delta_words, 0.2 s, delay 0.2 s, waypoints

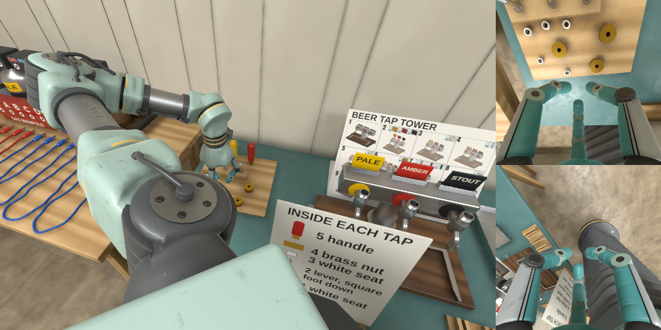R 445 292 -172, 0 100 0, -97 0 -26, 24, tips 0 -20 147, 17 10 147, -17 10 146. L -85 539 487, 0 100 -1, 98 0 19, 27, tips 0 22 146, 18 -10 146, -19 -11 146. Base. Head 67 44. Camera 663, 0 70 72, 100 0 0

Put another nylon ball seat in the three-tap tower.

R right 0 close 1t500500499i499500500m501500500 L left 30 down 52 away 10 tipaway 0 open 1t500500500i500500500m500501500 B500500499 E499500
